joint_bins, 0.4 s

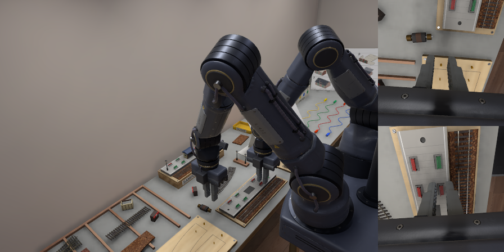R joints -70 63 -37 116 41 29 94, 318 31 41, 0 0 -100, -100 -4 0, 13. L joints 20 23 11 124 -43 37 -61, 356 268 101, 0 0 -100, -100 -5 0, 19. Torso joints 484. Base. Camera -146 753 720, 68 -57 -46, -68 -73 -10

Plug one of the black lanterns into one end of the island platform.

132 92 108 151 101 134 100 45 91 149 133 112 128 140 167 45 128 128 128 128
